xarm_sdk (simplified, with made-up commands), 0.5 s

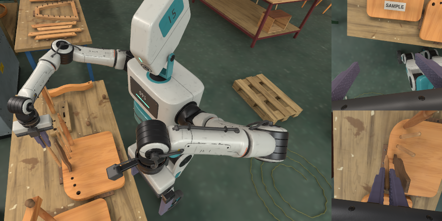R 550 -172 281, -1 -2 -100, -96 28 1, 9. L 355 335 519, 0 0 -100, 0 -100 0, 128. Base. Camera 498 508 1111, -47 -48 -74, -78 62 9
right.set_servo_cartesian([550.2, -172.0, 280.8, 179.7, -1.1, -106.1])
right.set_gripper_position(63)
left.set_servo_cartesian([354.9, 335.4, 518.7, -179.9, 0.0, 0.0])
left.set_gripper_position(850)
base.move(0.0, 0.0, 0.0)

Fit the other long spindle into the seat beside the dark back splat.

right.set_servo_cartesian([536.4, -91.6, 271.2, 179.7, -0.4, -106.1])
right.set_gripper_position(0)
left.set_servo_cartesian([354.8, 335.5, 518.7, -180.0, 0.0, 0.1])
